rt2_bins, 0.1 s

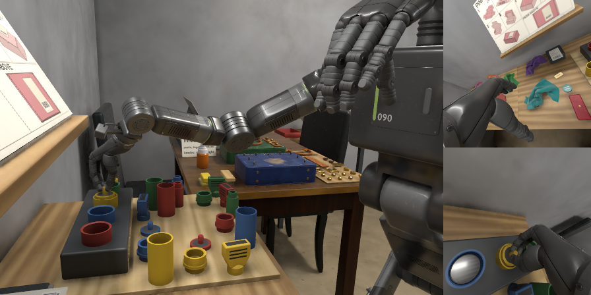R 611 -469 128, 1 0 -100, 50 -87 0, 4, tips 15 37 124, 24 56 125, 6 57 125, -10 43 56, -22 42 51. L 467 160 406, 0 0 -100, -100 0 0, 96, tips 15 12 123, 21 -106 124, 4 -106 125, -13 -107 122, -28 -104 102. Base. Camera 821 406 434, -54 -81 -22, -84 55 2

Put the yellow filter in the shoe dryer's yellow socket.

0 128 128 126 128 128 128 255 128 128 128 128 128 128 128 128 128 128 128 128 128 128 128 128 128 128 128 128 128 0 128 128 128 128 128 128 128 128 128 128 128 128 128 128 128 128 128 128
